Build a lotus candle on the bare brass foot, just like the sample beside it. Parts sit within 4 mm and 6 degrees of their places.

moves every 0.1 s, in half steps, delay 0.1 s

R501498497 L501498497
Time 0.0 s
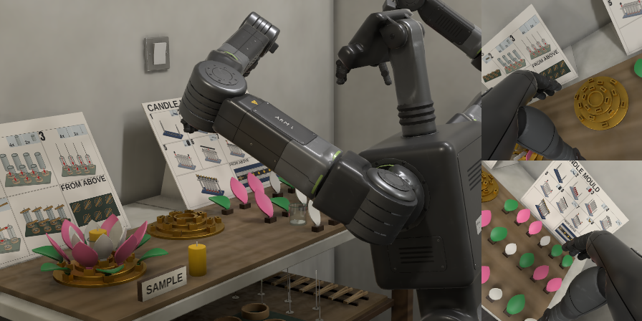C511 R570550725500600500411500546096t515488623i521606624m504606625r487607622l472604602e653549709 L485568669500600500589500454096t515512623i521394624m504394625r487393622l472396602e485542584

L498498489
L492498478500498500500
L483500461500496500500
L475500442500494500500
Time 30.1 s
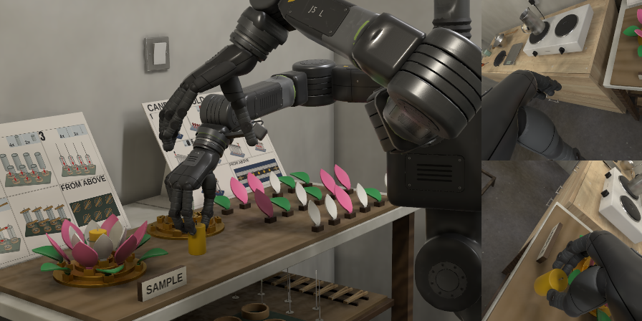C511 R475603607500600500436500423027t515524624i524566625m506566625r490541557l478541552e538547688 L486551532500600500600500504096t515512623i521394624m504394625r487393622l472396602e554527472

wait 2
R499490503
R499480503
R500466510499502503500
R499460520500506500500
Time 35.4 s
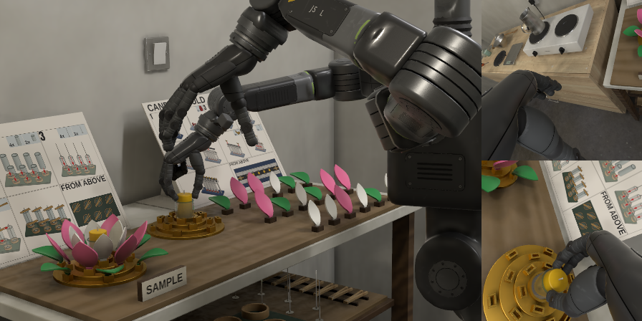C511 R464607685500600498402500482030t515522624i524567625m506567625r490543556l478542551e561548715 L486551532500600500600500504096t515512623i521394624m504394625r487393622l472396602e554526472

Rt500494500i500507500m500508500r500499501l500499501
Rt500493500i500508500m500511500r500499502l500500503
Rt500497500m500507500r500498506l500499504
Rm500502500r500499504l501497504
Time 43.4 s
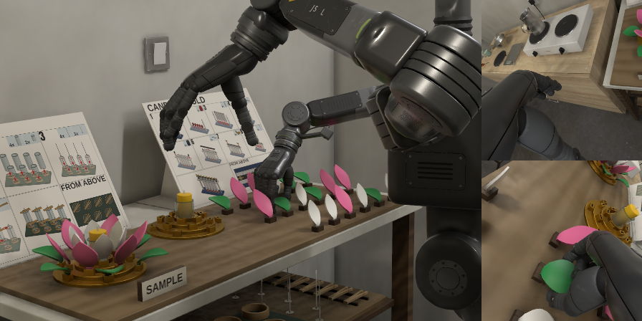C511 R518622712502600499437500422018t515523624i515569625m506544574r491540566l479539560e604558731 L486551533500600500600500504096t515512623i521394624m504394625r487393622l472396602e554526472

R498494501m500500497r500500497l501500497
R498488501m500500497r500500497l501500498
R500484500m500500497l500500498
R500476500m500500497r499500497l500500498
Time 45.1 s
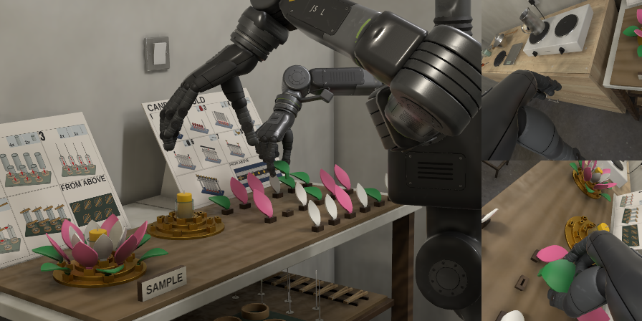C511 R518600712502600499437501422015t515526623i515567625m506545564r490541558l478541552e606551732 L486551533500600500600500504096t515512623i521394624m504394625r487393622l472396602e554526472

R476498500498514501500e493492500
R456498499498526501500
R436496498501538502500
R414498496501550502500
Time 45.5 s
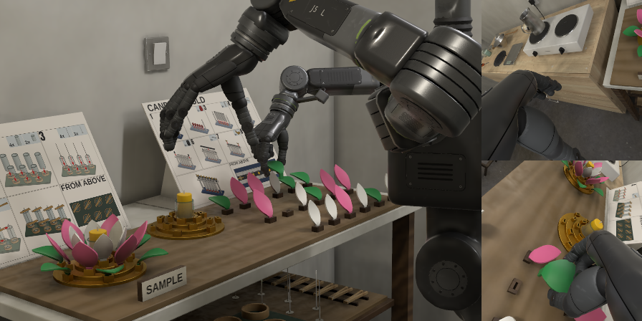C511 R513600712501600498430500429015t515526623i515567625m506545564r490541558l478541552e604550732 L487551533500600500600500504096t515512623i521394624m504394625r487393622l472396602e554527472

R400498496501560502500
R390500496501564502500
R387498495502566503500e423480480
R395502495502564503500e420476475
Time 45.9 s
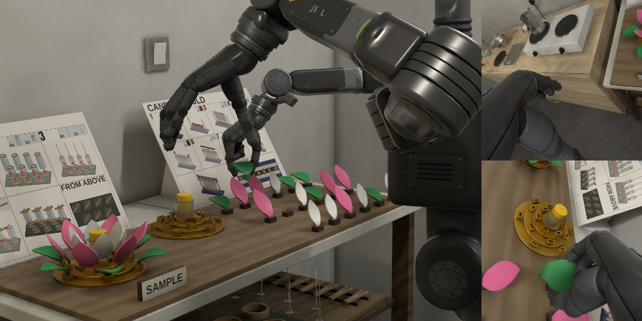C511 R494600711501600498408500462015t515526623i515567625m506545564r490541558l478541552e592549730 L486551533500600500600500504096t515512623i521394624m504394625r487393622l472396602e554526472

R400504496502560503500
R417518496502550503500
R437526497502538503500
R461542500501524502500
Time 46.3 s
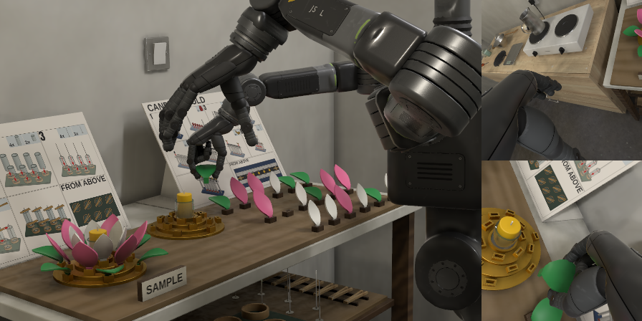C511 R474601710499600499400499502015t515526623i515567625m506545564r490541558l478541552e575546724 L486551532500600500600500504096t515512623i521394624m504394625r487393622l472396602e554526472

R480548502501512502500
R495548503
R501542502501502502500
R501532502
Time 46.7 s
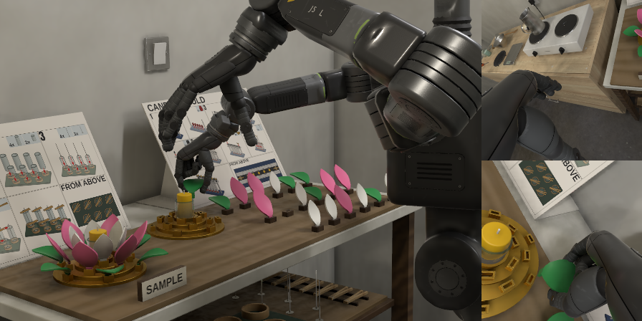C511 R468611710498600500401498513015t515526623i515567625m506545564r490541558l478541552e569550721 L486551532500600500600500504096t515512623i521394624m504394625r487393622l472396602e554526472

R500524500
R500512500
hold
hold
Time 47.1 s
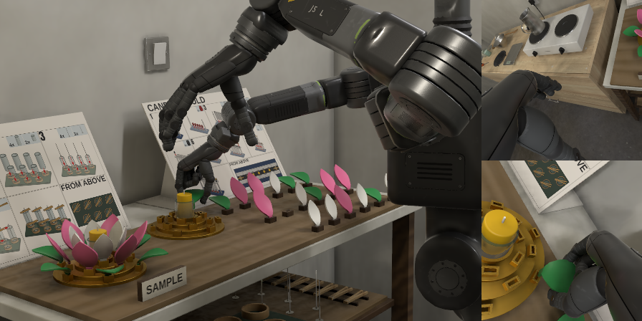C511 R468616710498600500401498514015t515526623i515567625m506545564r490541558l478541552e569553720 L486551532500600500600500504096t515512623i521394624m504394625r487393622l472396602e554526472

hold
hold
hold
R502498503
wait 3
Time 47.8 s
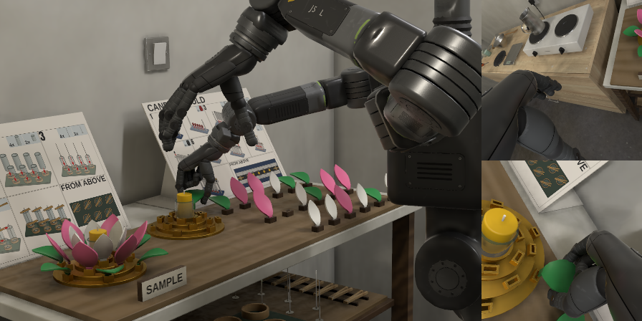C511 R468616710498600501401498514015t515526623i515567625m506545564r490541558l478541552e569553721 L486551532500600500600500504096t515512623i521394624m504394625r487393622l472396602e554526472

R501504502499500498500
R501510504
R502512503
R501508502e500498500
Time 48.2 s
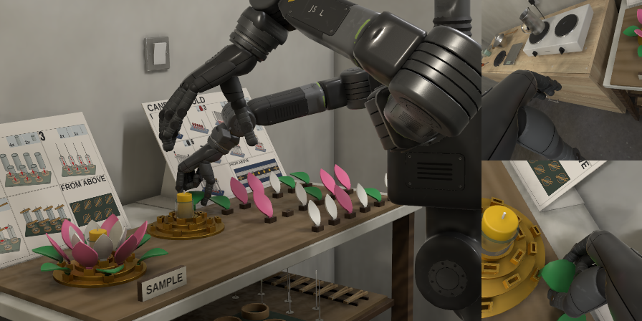C511 R468617711499600500401499514015t515526623i515567625m506545564r490541558l478541552e569553720 L486551532500600500600500504096t515512623i521394624m504394625r487393622l472396602e554526472

R501504502e500496500
R500502500e500498500
Re499498498
R500504500
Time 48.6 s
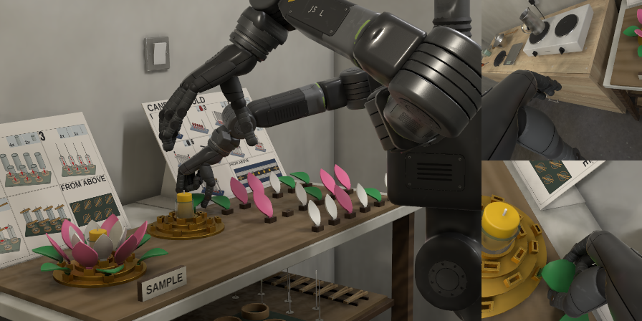C511 R468618710498600500401498514015t515526623i515567625m506545564r490541558l478541552e569553720 L486551532500600500600500504096t515512623i521394624m504394625r487393622l472396602e554526472

R500504500
R502506499
hold
R501500502
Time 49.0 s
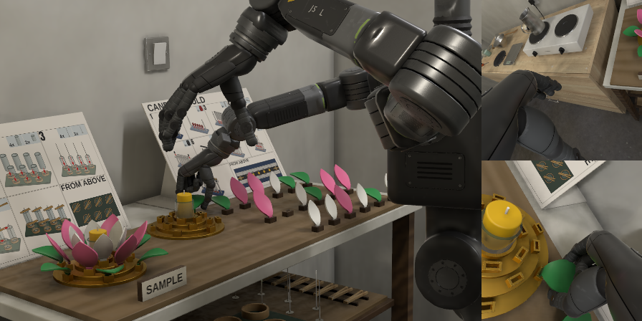C511 R468619710498600500401498514015t515526623i515567625m506545564r490541558l478541552e569553720 L486551533500600500600500504096t515512623i521394624m504394625r487393622l472396602e554526472

hold
hold
hold
R501500502498502501500
R501504502499504503500
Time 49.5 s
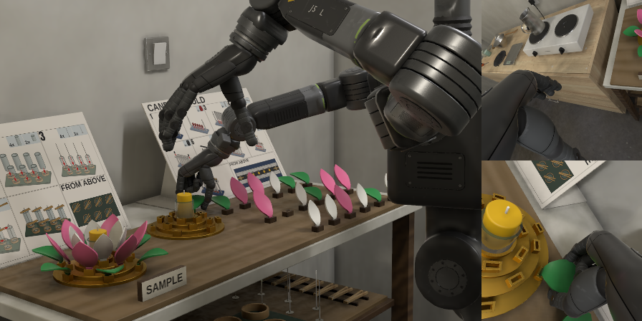C511 R468619710498600500401498514015t515526623i515567625m506545564r490541558l478541552e569553720 L486551532500600500600500504096t515512623i521394624m504394625r487393622l472396602e554526472

R501506502501506502500
R501508502501506502500t499504500r500501500
Rt500501500i501499500
Rt501500500i500501500r500499500
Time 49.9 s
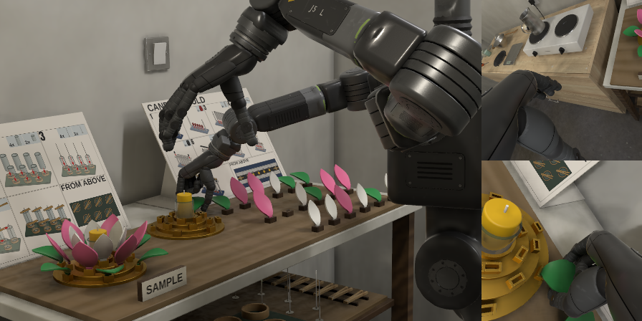C511 R468621710497600500402497517015t515525623i515567625m506545564r490542558l478541552e569554720 L486551532500600500600500504096t515512623i521394624m504394625r487393622l472396602e554526472

Rt501499500i500501500r500499500
Rt501498500i500502500
Rt500498500i500502500
Rt500494500i500507500m500500502r500500501l500500501
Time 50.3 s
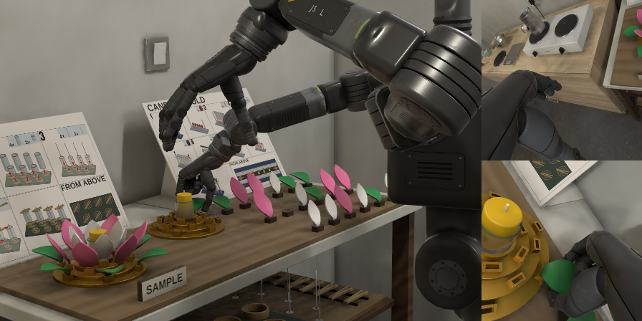C511 R468621710497600500402497517018t515523624i515569625m506545564r490541558l478541552e569554720 L486551532500600500600500504096t515512623i521394624m504394625r487393622l472396602e554526472

Rt500490500i500511500m500499505r500500503
Rt500491501m500500506r500499503l501497503
Ri500505501m500500506r500500502l501498504
Rm500500505r500500502
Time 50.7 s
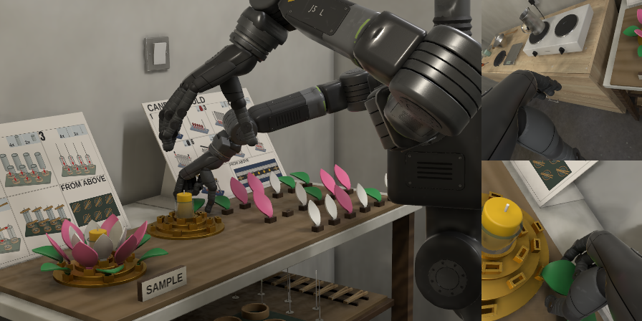C511 R468621710497600500402497517032t515515624i515579625m506544569r490541560l478540554e569554720 L486551532500600500600500504096t515512623i521394624m504394625r487393622l472396602e554526472

Rt500499500i500501500r500500502
Rr500500502l500500502
R501496502r500500502
R501490502m500500501r500500502l500500502
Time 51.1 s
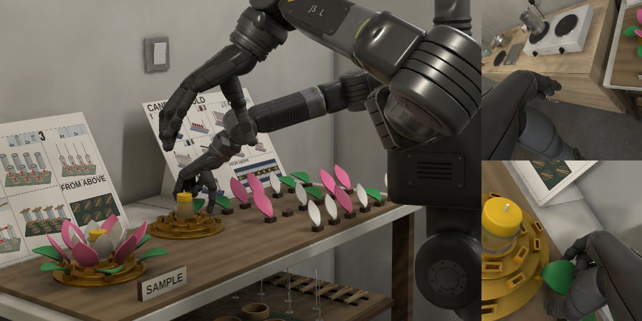C511 R468621710497600500402497517035t515512624i515582625m506544573r490540563l478539558e569554720 L486551532500600500600500504096t515512623i521394624m504394625r487393622l472396602e554526472

R501482502r500500502
R503472501r500500502
R503460501
R501450502t500503500i500497500
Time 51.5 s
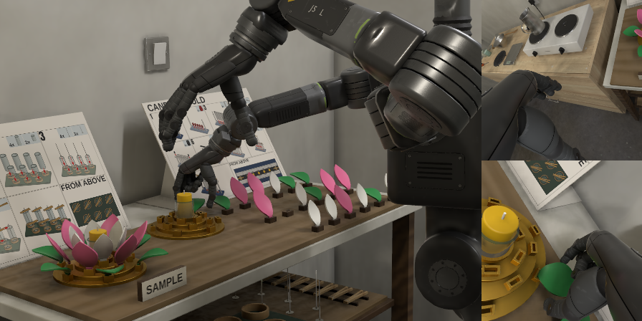C511 R468617710497600500402497517036t515512624i515582625m506544574r490540566l478539559e569553721 L486551533500600500600500504096t515512623i521394624m504394625r487393622l472396602e554526472

R505444504500498500500t500505500i500495500
R512440506500496500500i500495500
R529446514499488498500t500504500i500495500
R546456524499478498500t501500500i500499500
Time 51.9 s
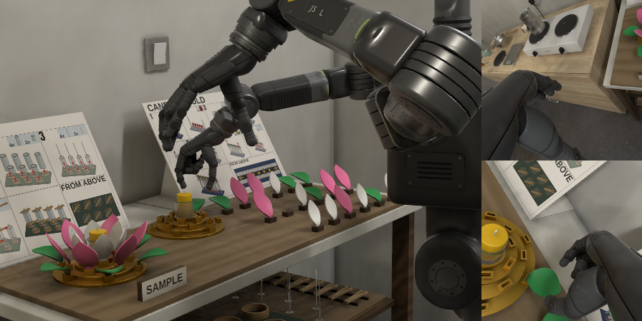C511 R470605711497600500401497516029t515516624i515577625m506544574r490540566l478539559e572548722 L486551532500600500600500504096t515512623i521394624m504394625r487393622l472396602e554526472

R568474536499468498500t500504500i500496500m500500499r500500499e568490531
R587486545499460498500t500501500i500499500m500499500r500499500e583498533
R597496550499456498500t500503500i500498500r500499500
R601498552497454499500t501507499i501493499m500500498r500500498l501501498
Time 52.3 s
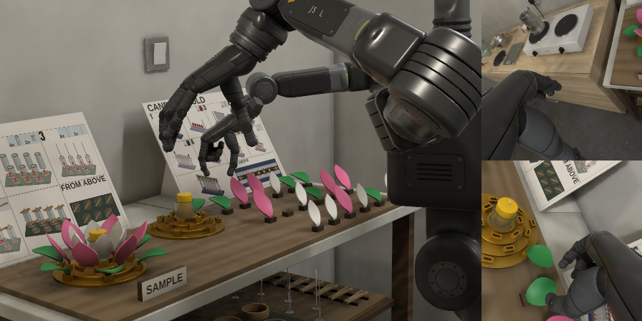C511 R485600718498600500400498492025t515519624i515574625m506543574r490540566l478539559e585546728 L486551533500600500600500504096t515512623i521394624m504394625r487393622l472396602e554527472

R604502552496452498500t500501500i500500501m500501500r500501500l501500500
R603500551498452497500i500502500m500500501
R601500552498452497500
R601502552498452497500r500500501l500500501
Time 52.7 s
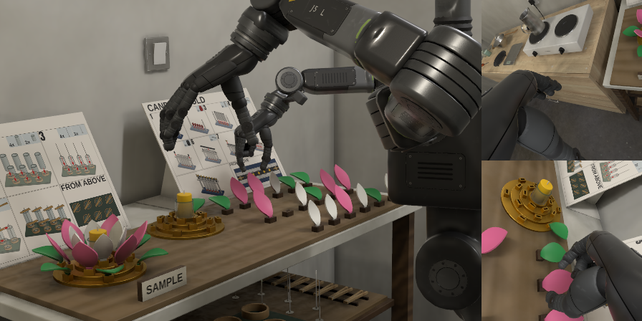C511 R506600728499600498409498460022t515521624i515573625m507543574r490540566l479539559e602549732 L486551533500600500600500504096t515512623i521394624m504394625r487393622l472396602e554526472

R600504550498452497500
R596506548499454496500e534500501
R583514543501460497500e523496501
R565526535501468497500
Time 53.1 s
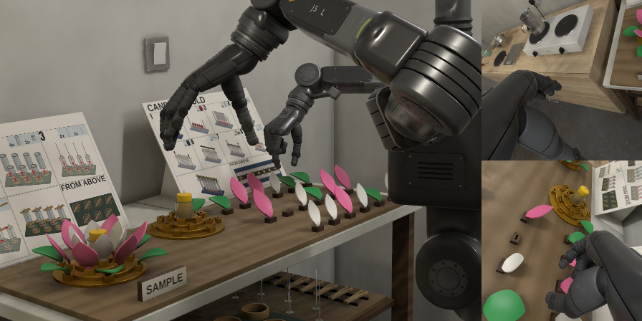C511 R526601738501600498426499432023t515520624i515574625m507543575r490540566l479539560e612551732 L487551533500600500600500504096t515512623i521394624m504394625r487393622l472396602e554526472

R545538523501480497500
R525544512498488497500
R511542505
R501534502
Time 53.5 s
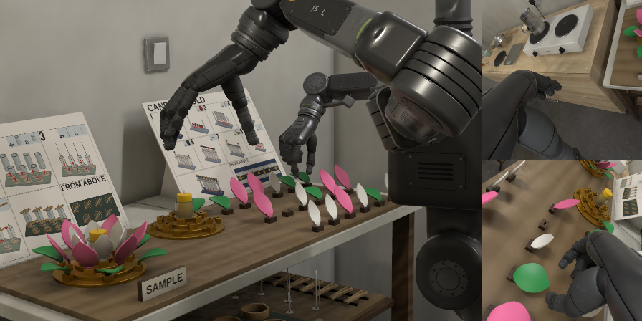C511 R535609742502600497436499423023t515520624i515574625m507543575r490540566l479539560e615552732 L487551533500600500600500504096t515512623i521394624m504394625r487393622l472396602e554526472

R498518501502500499500
R497506499
hold
hold
